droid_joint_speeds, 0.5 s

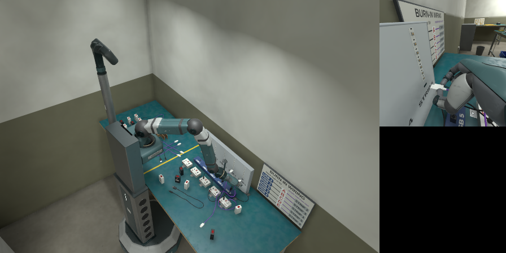R joints 56 69 96 -39 56, 457 -514 117, 67 -9 -73, -12 -99 1, 5, tips 19 31 108, 19 56 111, 6 46 62. Torso joints 819. Base. Camera -593 -1147 1617, 51 56 -65, 75 -67 1

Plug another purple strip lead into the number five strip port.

[-0.03, 0.04, -0.07, -0.04, -0.01, 1.00, 0.000, 0.000, 0.000, 0.000, 0.000, 0.000, 0.000, 0.000, 0.000, 0.000, 0.000, 0.000, 0.000]
